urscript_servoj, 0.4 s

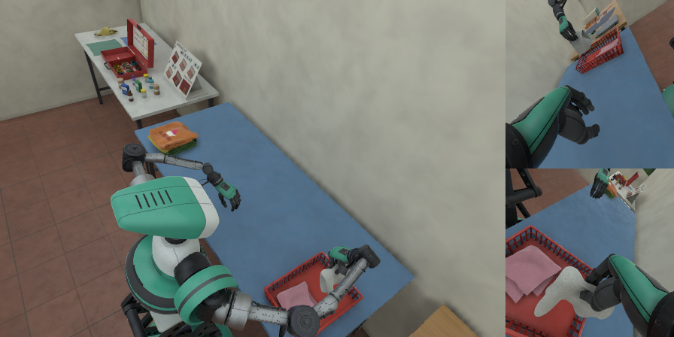R joints 81 46 -60 61 103 -95 -76, 564 -298 207, 0 -9 -100, -1 100 -9, 5, tips 17 29 124, 22 50 125, 5 48 126, -13 48 122, -28 49 109. L joints 32 91 -41 123 119 -40 -53, 391 233 141, 7 -15 -99, -41 89 -17, 28, tips 15 -25 124, 21 -69 125, 4 -69 125, -13 -69 122, -27 -71 110. Torso joints 261. Base. Camera -149 -605 1395, 44 56 -70, 83 -56 7
servoj([1.4098, 0.8082, -1.0418, 1.0684, 1.7920, -1.6494, -1.3208]) # right
rq_move(242) # right
set_thumb([0.017, 0.029, 0.124]) # right
set_index([0.022, 0.050, 0.125]) # right
set_middle([0.005, 0.048, 0.126]) # right
set_ring([-0.013, 0.048, 0.122]) # right
set_little([-0.028, 0.049, 0.109]) # right
servoj([0.5511, 1.5938, -0.7209, 2.1505, 2.0730, -0.6972, -0.9199]) # left
rq_move(180) # left
set_thumb([0.015, -0.025, 0.124]) # left
set_index([0.021, -0.069, 0.125]) # left
set_middle([0.004, -0.069, 0.125]) # left
set_ring([-0.013, -0.069, 0.122]) # left
set_little([-0.027, -0.071, 0.110]) # left
set_torso([0.261])
set_base([0.000, 0.000, 0.0000])

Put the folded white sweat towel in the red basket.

servoj([1.3670, 0.8107, -1.0658, 1.0488, 1.7312, -1.6121, -1.3734]) # right
rq_move(255) # right
set_thumb([0.020, 0.070, 0.105]) # right
set_index([0.018, 0.026, 0.113]) # right
set_middle([0.005, 0.036, 0.119]) # right
set_ring([-0.013, 0.047, 0.122]) # right
set_little([-0.027, 0.049, 0.109]) # right
set_thumb([0.015, -0.026, 0.124]) # left
set_ring([-0.012, -0.069, 0.121]) # left
set_little([-0.028, -0.071, 0.109]) # left
set_base([0.000, 0.000, 0.0001])
